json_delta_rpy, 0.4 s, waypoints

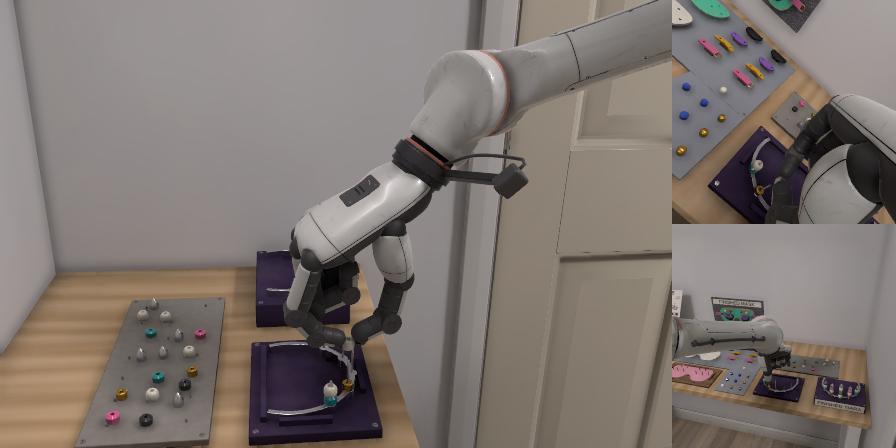R 494 -216 67, 0 -1 -100, 99 -12 1, 0, tips 25 52 155, 26 80 157, 9 63 89, -15 60 80, -31 60 72. Base. Camera 737 351 440, -35 -87 -36, -93 37 1

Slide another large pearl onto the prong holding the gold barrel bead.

{"arm": {"position": {"x": 1.4, "y": 4.4, "z": -8.4}, "thumb": {"thumb_x": 0.9, "thumb_y": 6.7, "thumb_z": -2.9}, "index": {"index_x": 1.0, "index_y": -5.5, "index_z": -2.8}, "middle": {"middle_x": 0.0, "middle_y": -0.5, "middle_z": 0.6}, "ring": {"ring_x": -0.3, "ring_y": 0.4, "ring_z": -0.1}, "little": {"little_x": 0.8, "little_y": -0.4, "little_z": 0.3}}, "base": {"forward": 0.2, "left": 0.0, "turn_left": 0.0}}
